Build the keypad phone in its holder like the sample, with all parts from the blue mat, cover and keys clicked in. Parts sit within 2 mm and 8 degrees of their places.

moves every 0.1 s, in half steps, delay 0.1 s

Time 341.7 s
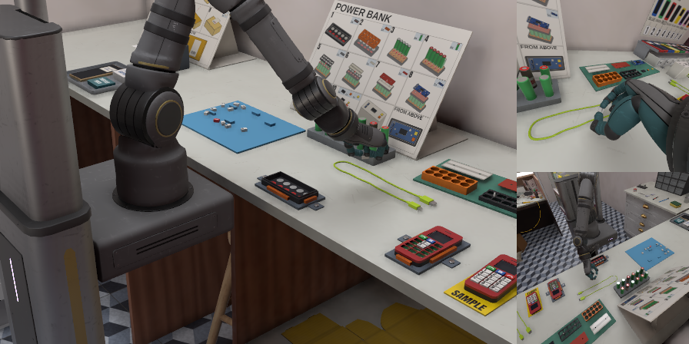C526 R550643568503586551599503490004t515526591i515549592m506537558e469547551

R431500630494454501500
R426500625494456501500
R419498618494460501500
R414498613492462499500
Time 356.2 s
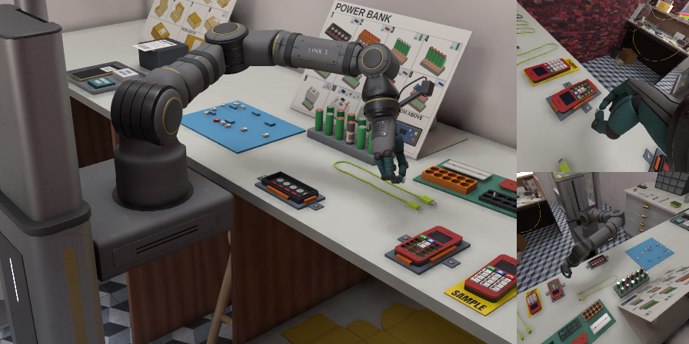C526 R561636523541591488448512416000t514528591i516546592m506537558e482594589

R526524405502566500500
R520538418502556498500
R514552442502540498500
R509558461502526498500
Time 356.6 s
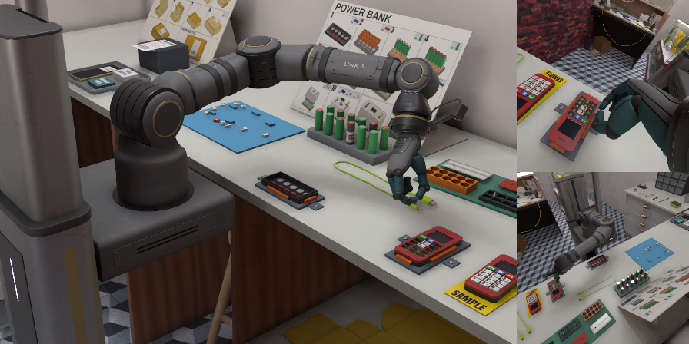C526 R565640509534591476422513439000t514528591i516546592m506537558e498597577

R505562481e520532479
R502558490500506500500e510532491
R500548498e504530499
R500536500
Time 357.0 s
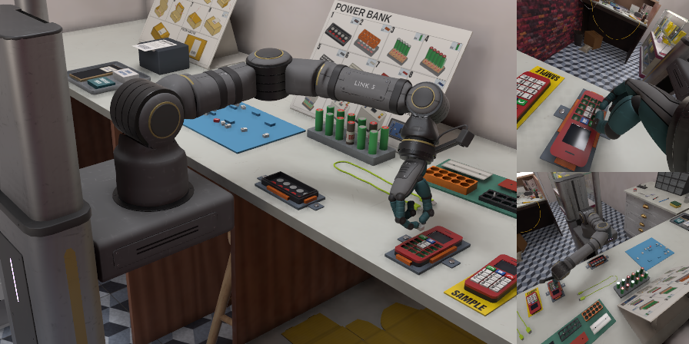C526 R566649505532591474417514445000t514528591i516546592m506537558e502602572

hold
hold
hold
hold
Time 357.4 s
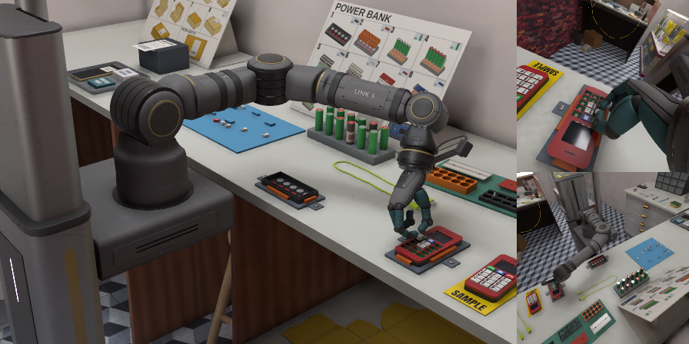C526 R566653505532591473417513446000t514528591i516546592m506537558e502604572

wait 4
R500502500500496500500
R502506500500492500500
hold
R502506500
R500504500
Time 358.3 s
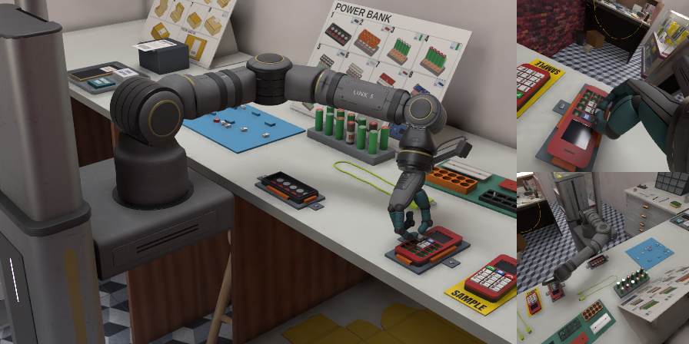C526 R566653505533591474419513443000t514528591i516546592m506537558e502605572

R500504500
hold
R500502498
R501500496496500497500
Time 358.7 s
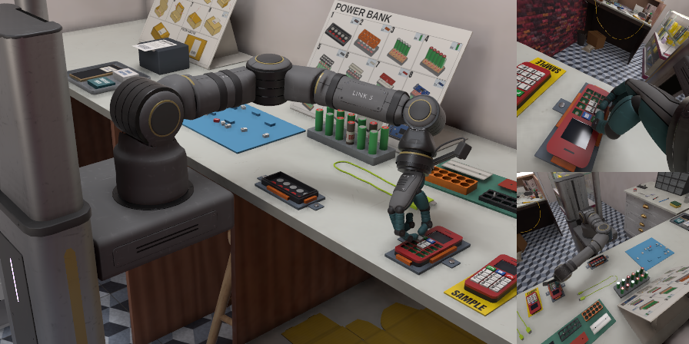C526 R566654505533591475419513443000t514528591i516546592m506537558e502605573

R499500496491500494500
R498500500481500495500
R500502502470502497500
R499502504465502500500
